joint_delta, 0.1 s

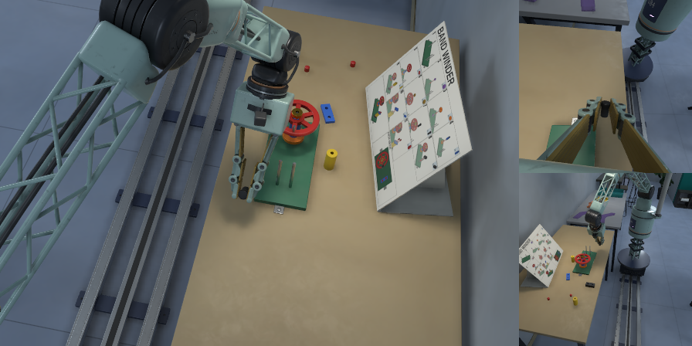R joints -33 56 81 -10 72 -14, 695 371 105, -31 -39 -87, -79 61 1, 21. Torso joints 157. Base. Camera 336 -405 1331, 27 53 -80, 93 -37 7

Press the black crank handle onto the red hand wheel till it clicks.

R475529439445575455479 B500500500
